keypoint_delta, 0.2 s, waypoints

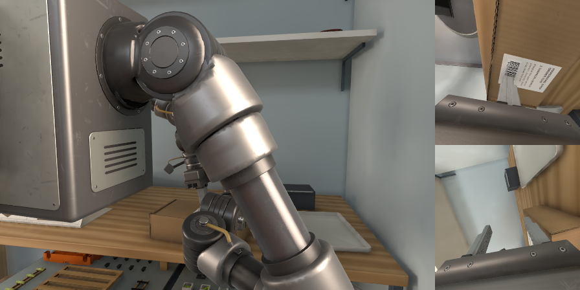R 76 217 731, 33 12 94, -4 99 -12, 70. L -33 266 784, 20 98 -7, 34 0 94, 0. Base. Camera 365, 0 10 99, 100 0 0

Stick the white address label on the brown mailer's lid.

R501501501499500499499500499 L500513499500501499500501499 B500500500
